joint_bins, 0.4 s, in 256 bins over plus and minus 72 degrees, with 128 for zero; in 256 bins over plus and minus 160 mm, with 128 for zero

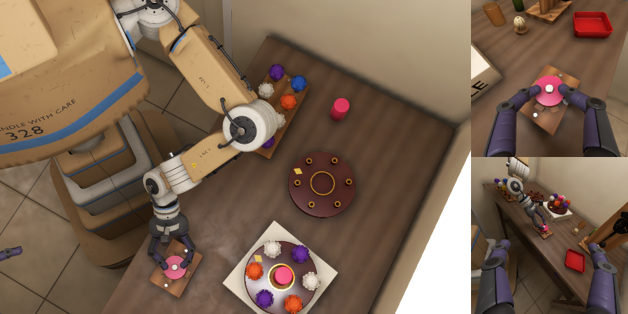R joints 28 62 -5 126 -67 19 146, 362 -210 284, 29 83 -48, 95 -20 23, 126, tips 0 -74 146, 0 74 147. L joints 82 18 -126 110 -19 -59 -139, 438 72 52, 68 -29 -68, -39 -92 0, 27, tips 0 22 146, 0 -22 146. Torso joints 574. Base. Camera 608 156 1422, -24 12 -96, 46 89 0

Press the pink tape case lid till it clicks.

127 128 129 129 128 128 128 255 128 128 128 128 128 128 129 129 130 130 124 127 130 75 128 126 127 128 129 127 128 128 128 128
